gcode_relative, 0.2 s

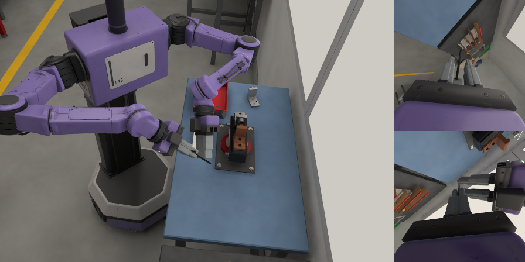R 559 -42 1124, 49 59 -64, -46 80 38, 4. L 574 -3 1099, 64 -43 -64, 74 11 66, 26. Base. Camera 1035 -464 1980, -48 43 -76, 61 79 7

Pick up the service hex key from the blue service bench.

T1 G91 G1 X0.0 Y0.0 Z0.0 A0.0 B0.0 C0.0 S0.4
M100 (base) -0.3 0.0 0.8
